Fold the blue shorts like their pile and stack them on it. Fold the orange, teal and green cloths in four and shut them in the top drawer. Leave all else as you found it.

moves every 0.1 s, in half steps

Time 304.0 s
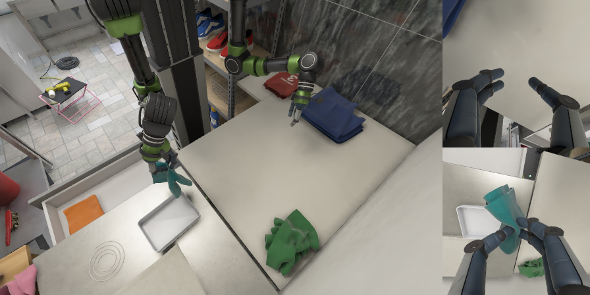C555 R443655343505600506561492579002t500489643i512508646m488508646e420645418 L570673414494600496480495402040t500529645i512472647m488472647e510645481

R374502476505524496500
R369506480505522496500
R367508486505520496500
R368510494504520495500
R372512502504520495500
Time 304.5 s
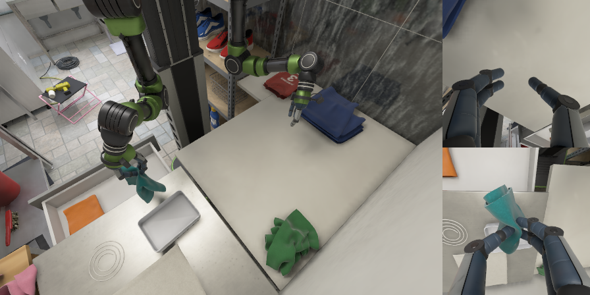C555 R418656339510599509571486569001t500489643i512508646m488508646e422645419 L570673414494600496480495402040t500529645i512472647m488472647e510645481

R382514515506520495500
R394516529506520495500
R406522546506518495500
R411530563505514494500
R417544575505512494500
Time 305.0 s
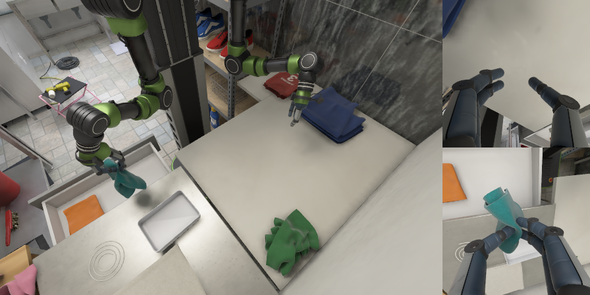C555 R398661346516598512578480559001t500490643i512508646m488508646e425645421 L570673414495600496479495402040t500529645i512472647m488472647e510645481

R421556580505510494500
R433566574505510494500
R447576563504508495500
R459586549505506496500
R471594538
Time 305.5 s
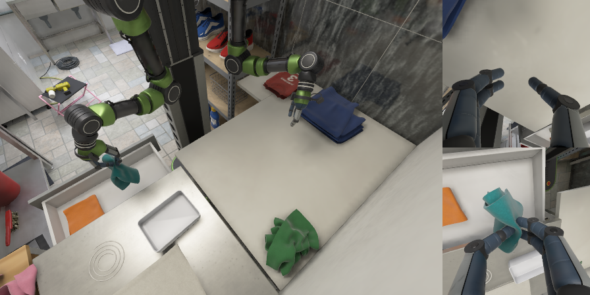C555 R386675359521597514580475554001t500490643i512508646m488507646e432644429 L570673414495600496480495402040t500529645i512472647m488472647e510645481

R477606530502502497500
R483614522502500497500
R488606516
R493588510501500498500
R495558506
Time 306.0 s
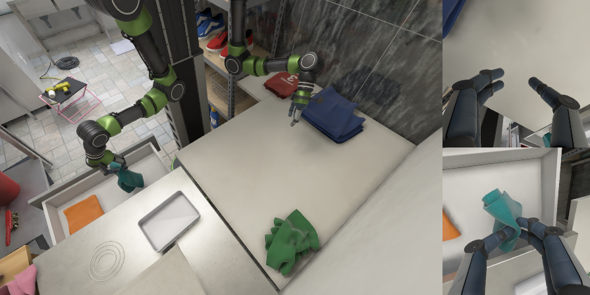C555 R384695362523596516580472554001t500490643i512508646m488507646e436643431 L570673414495600496480495402040t500529645i512472647m488472647e510645481

hold
hold
R500502503
hold
hold
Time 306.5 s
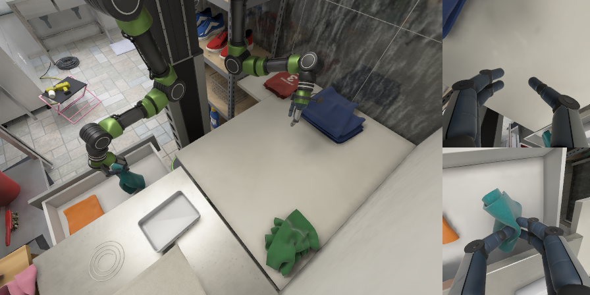C555 R384697362523596516580472554001t500490643i512508646m488507646e437643432 L570673414495600496480495402040t500529645i512472647m488472647e510645481

hold
hold
hold
hold
hold
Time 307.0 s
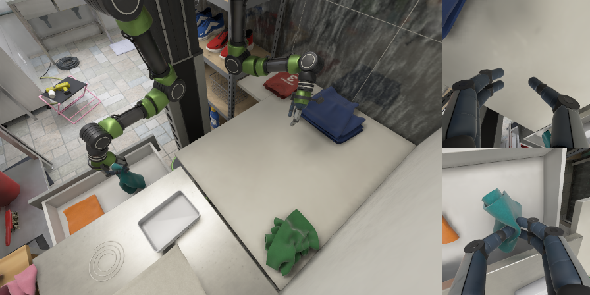C555 R384697362523596515580472554001t500490643i512508646m488507646e437642432 L570673414495600496480495402040t500529645i512472647m488472647e510645481

hold
hold
hold
hold
hold
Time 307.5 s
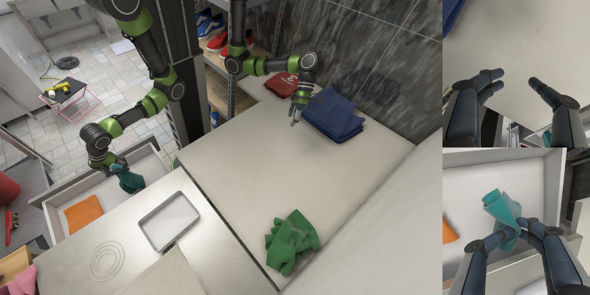C555 R384697362523596515580472554001t500490643i512508646m488507646e437642432 L570673414495600496480495402040t500529645i512472647m488472647e510645481

L499498502
R499490502e500492500 L499490502e500492500
R499476502e500476500 L499476502e500476500
R499456502e500460500 L499456502e501460498
R499440502e500450500 L499440502e502448497
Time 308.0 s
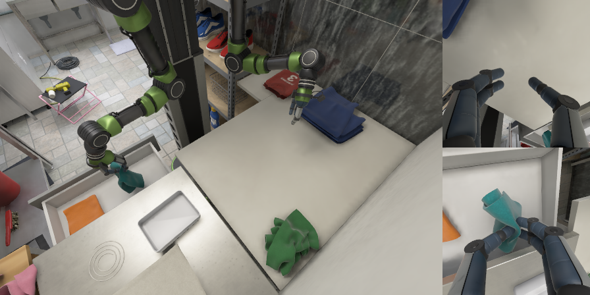C555 R384693362523596515580472554001t500490643i512508646m488507646e437640432 L570669414495600496479495402040t500529645i512472647m488472647e510643481

R499434502e498444499 L499434502e504444498
R499434502e500442500 L499434502e501442498
R499438502e500442500 L499438502e501442498
R499446502e500442500 L499446502e499442502
R499460502e500448500 L499460502e496448502
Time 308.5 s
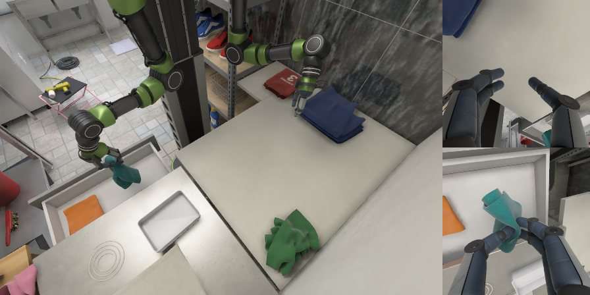C555 R384681362523596515580472554001t500490643i512508646m488507646e437629432 L570657414495600496479495402040t500529645i512472647m488472647e511631481

R499478502
hold
hold
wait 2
R487502490496500505500
R476508476493500510500
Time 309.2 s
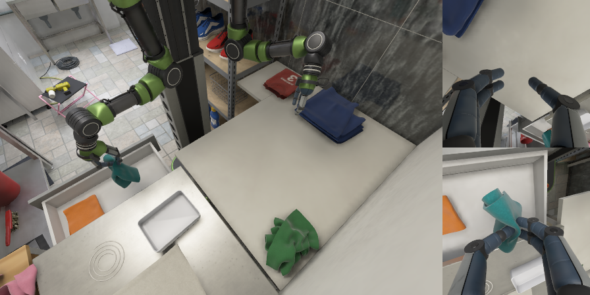C555 R383679362523596515580473554001t500490643i512508646m488507646e437624432 L570655414495600496480495402040t500529645i512472647m488472647e510627481

R457516457489500517500
R444522444486502522500
R438528437483502525500
R438532437482500527500
R442534438481500528500
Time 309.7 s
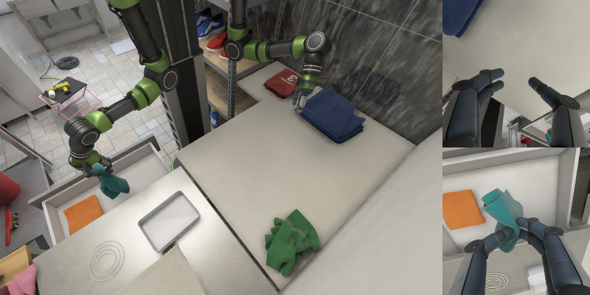C555 R373684351510599506583488555001t500489643i512508646m488507646e433626427 L570655414495600496480495402040t500529645i512472647m488472647e510627481

R448538443481500528500
R452540448482500527500
R455544450486500522500
R458548453488500519500
R461552452488500516500
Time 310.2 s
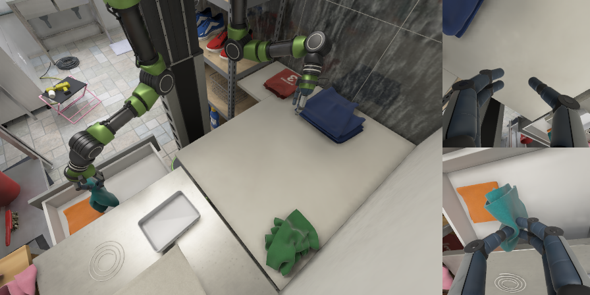C555 R363692340493600496583508555001t500489643i512508646m488507646e429627423 L570655414495600496480495402040t500529645i512472647m488472647e510627481

R465554458488500516500
R470554464489500514500
R481552475489500514500
R491550488490498513500
R504548501491498511500
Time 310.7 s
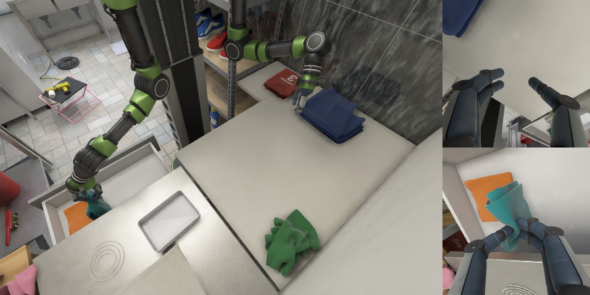C555 R358703333484598489582520554001t500489643i512508646m488507646e426627418 L570655414495600496480495402040t500529645i512472647m488472647e510627481

R513546510493496510500
R519540517494496511500
R524532521494496508500
R530522526494498508500
R535518530494498508500
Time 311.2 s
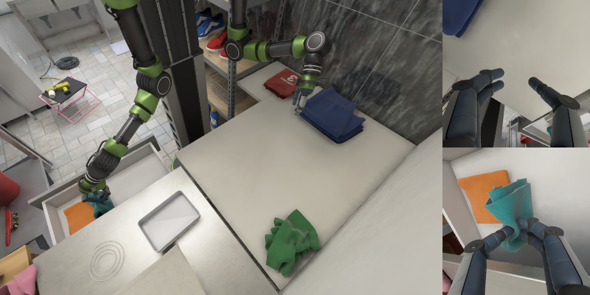C555 R361711335478596485579527555001t500489643i512508646m488507646e428627421 L570655414495600496480495402040t500529645i512472647m488472647e510627481

R538514532494498508500
R538512532495498506500
R538514532495498506500
R537516531495498506500
R535520530494498508500
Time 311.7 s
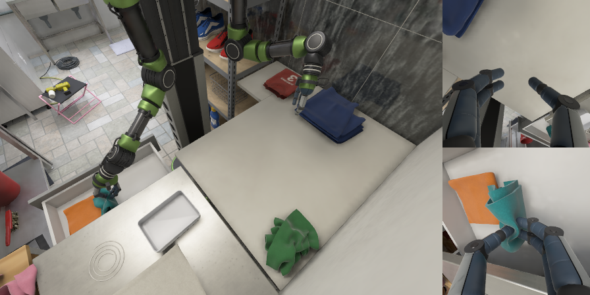C555 R369714341474595481577532555001t500489644i512508646m488507646e431626429 L570655414495600496480495402040t500529645i512472647m488472647e510627481

R534524528494500508500
R532528527494500508500
R530530526494500508500
R532530524494500508500
R530530523494500508500
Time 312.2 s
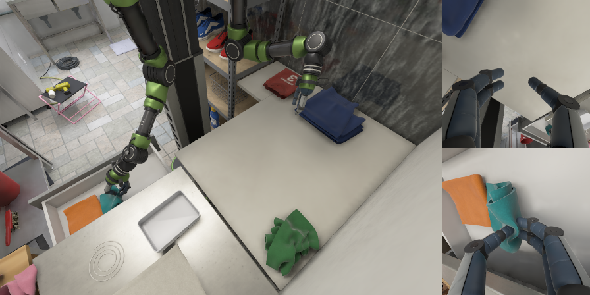C555 R375719346469592478575539554001t500489644i512507645m488507646e431625434 L570655414495600496480495402040t500529645i512472647m488472647e510627481

R530530523494500508500
R529532525495500506500
R529532525495500506500
R529532525496500505500
R524528521496500505500
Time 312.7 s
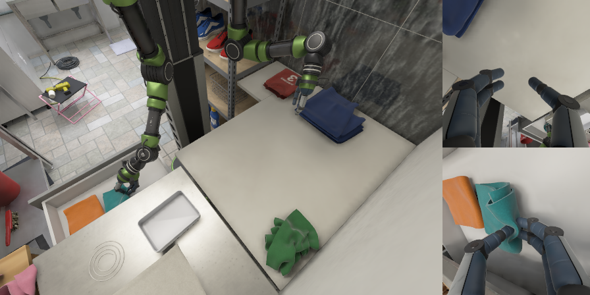C555 R381725351464590475573544552001t500489644i512507645m488507646e428624436 L570655414495600496480495402040t500529645i512472647m488472647e510627481

R518522516
R510514510
hold
hold
hold
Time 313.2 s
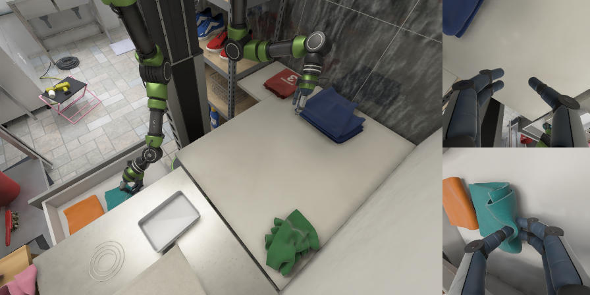C555 R384729353463589474573545552001t500489644i512507645m488507646e426625435 L570655414495600496480495402040t500529645i512472647m488472647e510627481

hold
R500500503499500502500t500519491i500485493m500486493
R500500503498500503500t500506497i500498498m500499498
R502500501496500505500t500489501i500514501m500515501
R500498500496500505500t500482502i500521501m500522501
R502498501496500505500t500480502i500521501m500522501
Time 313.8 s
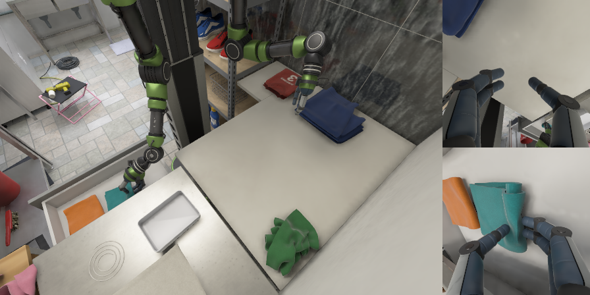C555 R384728353461588473571548551027t500477645i512521647m488521647e426625435 L570655414495600496480495402040t500529645i512472647m488472647e510627481

R500498503496500505500t500487501i500513500m500513500
R502500504495502506500t500495500i500505500m500505500
R502500504495502506500
R502500504495502506500t500501500i500499500m500499500
R503498502496500505500
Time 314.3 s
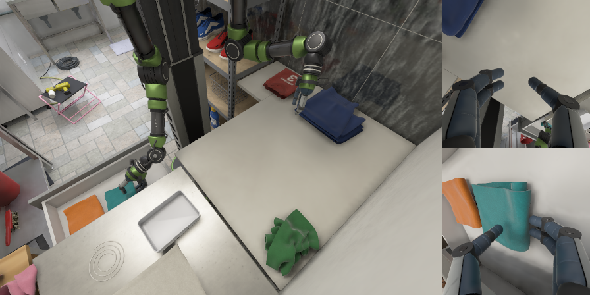C555 R384728353457585470570552549043t500469646i512530647m488529647e424625435 L570655414495600496480495402040t500529645i512472647m488472647e510627481

R502498504496500505500
R504498505496502505500
R505498506496502505500
R508498506498504503500
R513496510499508502500
